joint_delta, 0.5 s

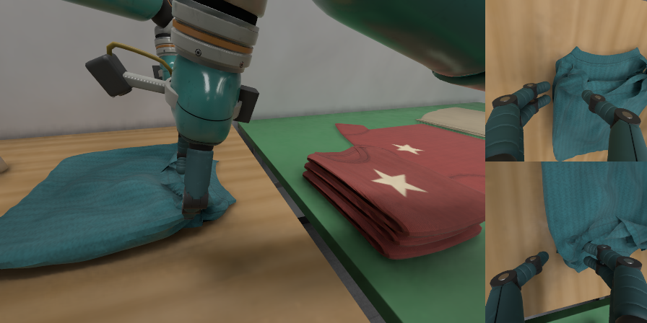R joints 76 27 -57 116 61 -92 80, 375 67 86, 14 29 -95, 96 21 21, 53, tips 0 -36 146, 12 35 146, -12 35 146. L joints 96 36 -75 52 -83 91 -129, 592 140 86, -16 -4 -99, -95 -27 17, 47, tips 0 33 145, 12 -32 146, -12 -32 146. Torso joints 454. Base. Head 0 30. Camera 197 0 222, 87 0 -50, 0 -100 0

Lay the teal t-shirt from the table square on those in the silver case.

R480491477488469520495501t500500500i500500500m500500500 L479501495500492480492501t500500500i500500500m500500500 B500500500
